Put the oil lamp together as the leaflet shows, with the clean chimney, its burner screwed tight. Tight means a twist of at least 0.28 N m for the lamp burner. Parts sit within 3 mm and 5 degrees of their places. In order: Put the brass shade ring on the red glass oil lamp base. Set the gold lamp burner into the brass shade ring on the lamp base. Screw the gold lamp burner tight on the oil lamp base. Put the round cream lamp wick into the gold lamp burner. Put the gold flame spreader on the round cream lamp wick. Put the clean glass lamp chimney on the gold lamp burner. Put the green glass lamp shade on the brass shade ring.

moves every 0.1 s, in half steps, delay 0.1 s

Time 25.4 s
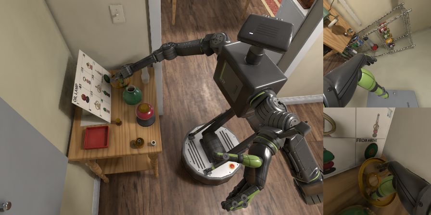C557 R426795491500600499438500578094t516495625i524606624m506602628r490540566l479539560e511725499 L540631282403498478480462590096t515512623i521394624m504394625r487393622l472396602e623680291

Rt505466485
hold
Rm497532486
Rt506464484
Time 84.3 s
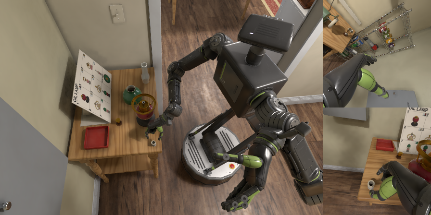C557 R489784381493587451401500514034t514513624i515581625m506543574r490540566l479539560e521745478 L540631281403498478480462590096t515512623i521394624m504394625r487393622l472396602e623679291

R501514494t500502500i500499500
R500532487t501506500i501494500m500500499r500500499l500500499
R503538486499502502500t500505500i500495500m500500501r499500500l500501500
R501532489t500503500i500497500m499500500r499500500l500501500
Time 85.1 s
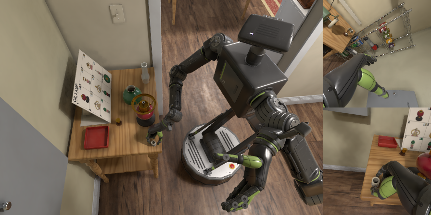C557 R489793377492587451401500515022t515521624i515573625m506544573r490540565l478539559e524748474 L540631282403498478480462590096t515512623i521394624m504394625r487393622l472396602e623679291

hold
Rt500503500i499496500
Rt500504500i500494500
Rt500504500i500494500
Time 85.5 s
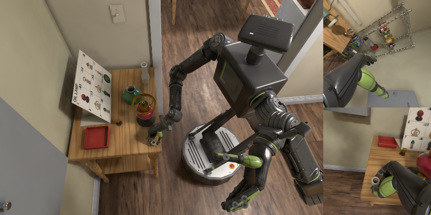C557 R489793377492587451401500515017t515524624i515569626m506543574r490540566l478539560e524748474 L540631282403498478480462590096t515512623i521394624m504394625r487393622l472396602e623679291

Rt500504500i500495500
Rt500504500
Rt500503499i500495498m500500499
Rt500507498i501491497m500500497r500500498l501500498
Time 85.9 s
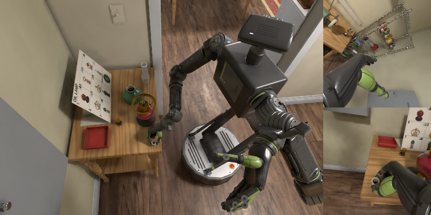C557 R489793377492587451401500515012t515527625i515565626m506543574r490540566l478539560e524748474 L540631282403498478480462590096t515512623i521394624m504394625r487393622l472396602e623679291

Rt501511497i502488496r500500497
Rt501512497m500500497l501501497
Rm500500497r500500497
Rm500500497r500500497l501500498
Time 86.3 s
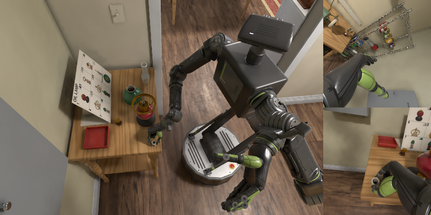C557 R489793377492587451401500515011t515527624i515563625m506544571r490540563l479540557e524748474 L540631282403498478480462590096t515512623i521394624m504394625r487393622l472396602e623679291

Rm500500497r500500497l500500498
hold
R501494503m500500497r500501497l500500498
R502480501e490490502
R502460501m500500497r500501497l500501498e484484501
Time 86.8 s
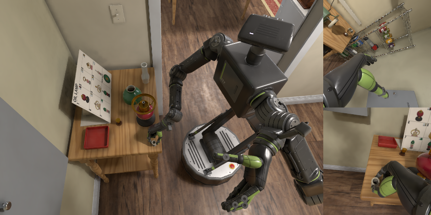C557 R489792377492587451401500515011t515527624i516563625m507544567r490540559l479540554e524748475 L540631282403498478480462590096t515512623i521394624m504394625r487393622l472396602e623679291

R504436500500498500500e481482501
R508416502500496500500m500501498r500501498l500501498e477478501
R505402507500492500500e471470507
R503394515498486499500e468462517
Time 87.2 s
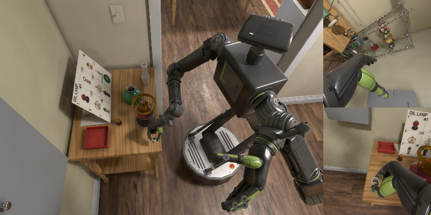C557 R490777377493587450401499513011t515527624i515563625m507544564r490541556l478541552e520744475 L540631281403498478480462590096t515512623i521394624m504394625r487393622l472396602e623680291

R499396529499484497500m500501499r499502499l500501499e467456532
R494400542501482498500e467450546
R485408558500478500500
R477418569500478500500
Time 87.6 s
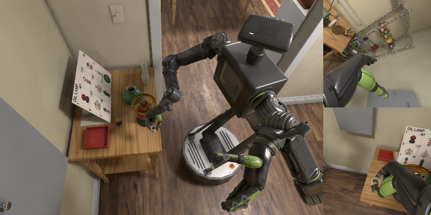C557 R489755384500587450400500500012t515527624i515563625m507546563r490543555l478542551e513735482 L540631282403498478480462590096t515512623i521394624m504394625r487393622l472396602e623679291

R472430580498478499500
R466442586499478497500
R461458592501480498500
R459474596500482500500e528450596
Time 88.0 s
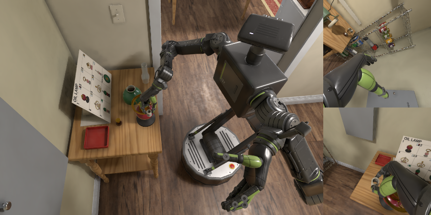C557 R482741402509587451401500484012t515527624i515563625m507546563r490543555l478542550e512724501 L540631282403498478480462590096t515512623i521394624m504394625r487393622l472396602e623680291

R460494590498486499500e536458587
R464508578498490499500
R476518558500494500500
R487522538500496500500
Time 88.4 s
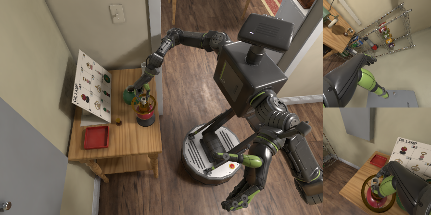C557 R474741420513586451403500474012t515527624i515563625m507546563r490543555l478542550e519715519 L540631282403498478480462590096t515512623i521394624m504394625r487393622l472396602e623679291

R495514518
hold
hold
R502500501503500499500
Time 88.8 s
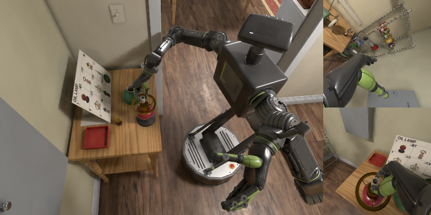C557 R473743423514586452404501473012t515527624i515563625m507546563r490543555l478542550e521714523 L540631282403498478480462590096t515512623i521394624m504394625r487393622l472396602e623679291

R504502502505500496500
R504502502504500493500
R503504499503500495500
R502510501
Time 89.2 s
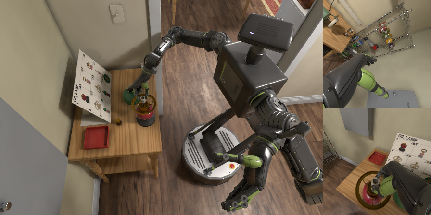C557 R473744423517587454404505473012t515527624i515563625m507546563r490543555l478542550e521714522 L540631282403498478480462590096t515512623i521394624m504394625r487393622l472396602e623679291

R502514501
R501516503
R501516503
R501510503
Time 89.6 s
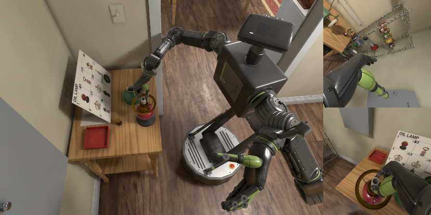C557 R473748423518587454404505473012t515527624i515563625m507546563r490543555l478542550e521715522 L540631282403498478480462590096t515512623i521394624m504394625r487393622l472396602e623679291

R502502501
hold
hold
R502510501
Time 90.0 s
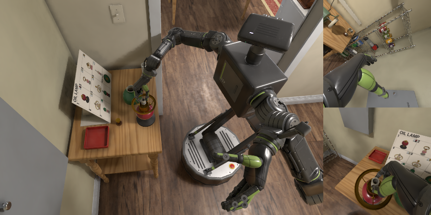C557 R473749423518587454404505473012t515527624i515563625m507546563r490543555l478542550e521716522 L540631282403498478480462590096t515512623i521394624m504394625r487393622l472396602e623679291

R502524501
R501532503
R501528503t501509498i501493498
R503516504t500503499i500498499
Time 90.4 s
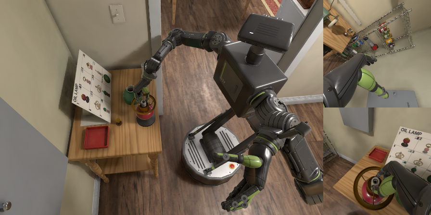C557 R473754423518587454404505473012t515527624i515563625m507546563r490543555l478542550e522717522 L540631282403498478480462590096t515512623i521394624m504394625r487393622l472396602e623679291

Rt500499500i500501500
Rt500497500i500503500
Rt500495500i500505500
Rt500490500i500512500m500499505r500498504l501498504
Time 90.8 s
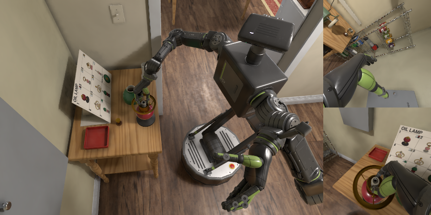C557 R473756423518587454404505473016t515525624i515566625m507546563r490543555l478542550e522718522 L540631282403498478480462590096t515512623i521394624m504394625r487393622l472396602e623679291

Rt500493500i500510500m500498507r500499503l500499503
R502496501m500498507r500498506l501498505
Rt499495501i499506501m500500506r500499503l500499502
R500498500i499506501m500500504l500500502
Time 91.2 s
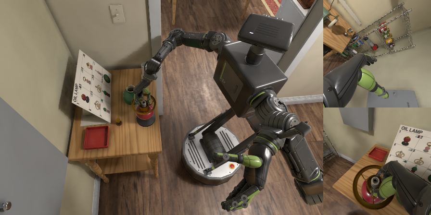C557 R473756423518587454404505473026t515517624i516573625m507543571r490541561l478540555e522718522 L540631282403498478480462590096t515512623i521394624m504394625r487393622l472396602e623679291

Rt500499500i499506501m500500503r500500502l500500502
Rt500501500i499507501
Rr500500502
Ri499508501r500500502l501500502
Ri499509501r500500502
R499498502i500509501r500500502
R496484503i500510501l500499501
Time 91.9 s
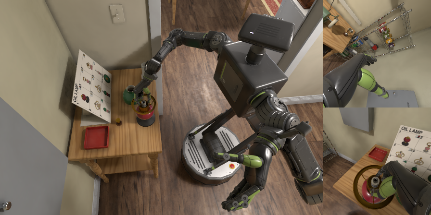C557 R474755423518587454404505473026t515517625i515573625m507543574r490541565l479540559e522718522 L540631282403498478480462590096t515512623i521394624m504394625r487393622l472396602e623679291

R494466503i500510500
R490456506i500503500
R483454511i500496500
R458460521498500499500i500494500
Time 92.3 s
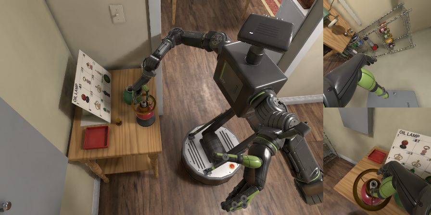C557 R471748424518587454404505473030t515517625i515582626m507543574r490541565l478539560e521716522 L539631282403498478480462590096t515512623i521394624m504394625r487393622l472396602e623679291

R431472527496500500500i500500499
R415496528491500500500t500498500i500499500
R409518522487500500500t500496500i500502500
R411536514485500499500t500497500
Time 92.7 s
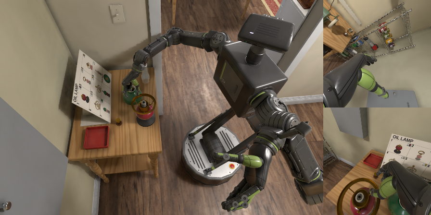C557 R456745429518585450404505473030t515516625i515579626m507543574r490541565l478539560e519714520 L540631282403498478480462590096t515512623i521394624m504394625r487393622l472396602e623679291

R412546508484502501500t500497500i500502500
R420556498484502501500t500498500
R430564488487502500500
R447574477488502501500e480532431
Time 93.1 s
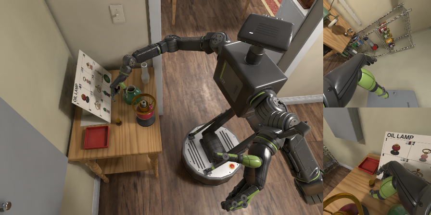C557 R436756429519578441404502472034t515513625i515581626m507543574r490541565l478539560e515720510 L540631282403498478480462590096t515512623i521394624m504394625r487393622l472396602e623679291

R466582466490500502500
R486586463495500502500
R500582466
R504566475
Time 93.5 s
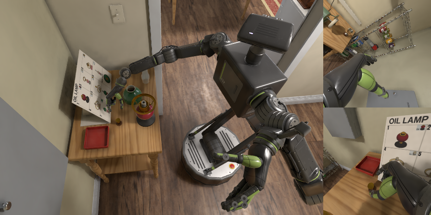C557 R430774421519574436404501472034t515513625i515581626m507543574r490541565l478539560e511728494 L540631282403498478480462590096t515512623i521394624m504394625r487393622l472396602e623680291

R503546486
R501524494
hold
hold
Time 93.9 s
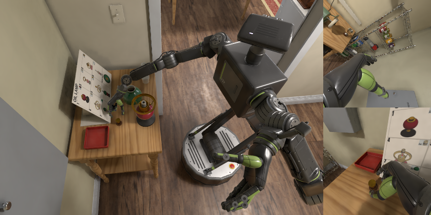C557 R430783418519574436404500473034t515513625i515581626m507543574r490541565l478539560e512732487 L540631282403498478480462590096t515512623i521394624m504394625r487393622l472396602e623680291

hold
R504516493t500501500i500499500
R506536485t501506499i501495499m500500499l501501499
R507544479t500505500i500496500m500500501l501500500
R505536482t500504500i500496500m499500500
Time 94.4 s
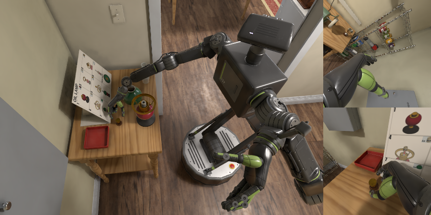C557 R430786417518575436404500473032t515514624i515579626m507543574r490541565l478539559e512733484 L540631282403498478480462590096t515512623i521394624m504394625r487393622l472396602e623680291

R503520490t500499500i499500500m500500501
Rt500499500i500499500
Rt500499500
Rt500505500i500495500
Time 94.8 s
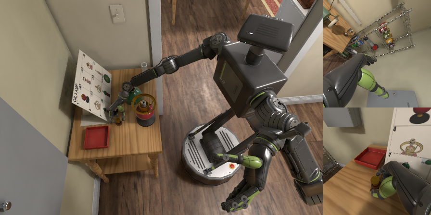C557 R430792414518575436404500473028t515517624i515576625m506543574r490541566l479539560e512734478 L540631281403498478480462590096t515512623i521394624m504394625r487393622l472396602e623680291

Ri500495500
Rt500505500i500494500
Rt500504500i500494500
Rt500504500i500494500
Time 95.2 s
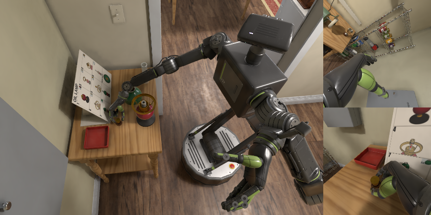C557 R430792414518575436404500473020t515522624i515570626m507543574r490541566l479539560e512734478 L540631282403498478480462590096t515512623i521394624m504394625r487393622l472396602e623680291

Rt500504500i500494500
Rt500504500i500494500
Rt500504500i501494500
Rt500505500i500499500
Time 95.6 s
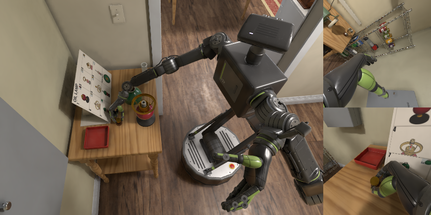C557 R430792414518575436404500473013t515526624i515564626m507543574r490541566l479539560e512734478 L540631282403498478480462590096t515512623i521394624m504394625r487393622l472396602e623680291

Rt500503499i501495498
Rt500507498i501490497m500500498r500500498l500501498
Rt501510497i502486496m500500497r500500497l500500497
Rt501511497m500500497l501500497
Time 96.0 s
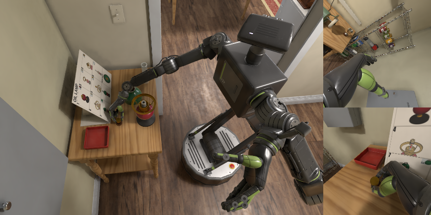C557 R430792414518575436404500473011t515527624i515563625m507543574r490541565l479539559e512734478 L540631282403498478480462590096t515512623i521394624m504394625r487393622l472396602e623680291

Ri502488496m500500497r500500497l501500497
Rm500500497r500500497
Rm500500497l500500498
Rm500500497r500501497l500500498
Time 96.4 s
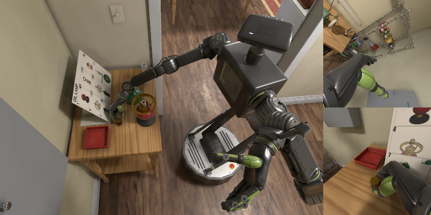C557 R430792414518575436404500473010t515528624i515562625m507544570r490541561l479539555e512734478 L540631282403498478480462590096t515512623i521394624m504394625r487393622l472396602e623680291

hold
Rm500500497r500501497l500501498
hold
R505496503m500500497r500501498l500501498
hold
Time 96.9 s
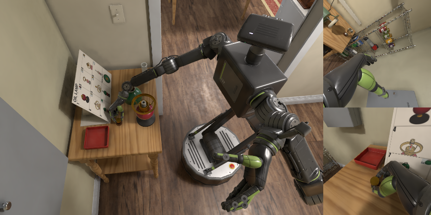C557 R430792414518575436404500473010t515528624i515562625m507544566r490542557l479540552e512734478 L540631282403498478480462590096t515512623i521394624m504394625r487393622l472396602e623680291

hold
Rt503509498m500501498r499501499l500501499
hold
R503488504
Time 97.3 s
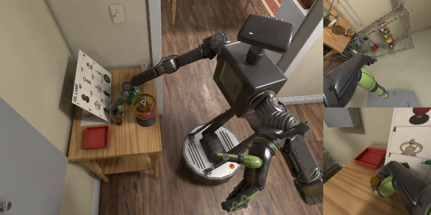C557 R430792414518575436404500473011t515528624i515563625m507544563r490543556l478541551e512735479 L540631282403498478480462590096t515512623i521394624m504394625r487393622l472396602e623680291

R503472504
R504456502
R504448502
R505434503t500510498e494478542
